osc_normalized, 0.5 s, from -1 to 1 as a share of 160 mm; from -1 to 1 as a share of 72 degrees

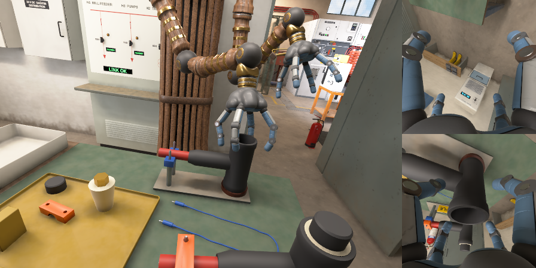R 722 70 200, 37 -3 -93, 62 76 22, 133, tips 0 -77 179, 77 0 179, 0 76 179, -76 0 179. L 561 370 364, 50 13 -85, -68 -54 -49, 195, tips 0 110 179, 110 0 179, 0 -110 179, -110 0 179. Camera 1261 -216 497, -88 23 -43, 20 97 10

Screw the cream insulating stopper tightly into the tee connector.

[0.001, 0.001, 0.352, 0.000, 0.000, 0.000, -0.38, 0.000, 0.000, 0.000, 0.000, 0.000, 0.000, 0.000, 0.000, 0.000, 0.000, 0.000, 0.000, -0.001, 0.001, 0.000, 0.000, 0.000, 0.000, -1.00, 0.000, 0.000, 0.000, 0.000, 0.000, 0.000, 0.000, 0.000, 0.000, 0.000, 0.000, 0.000]
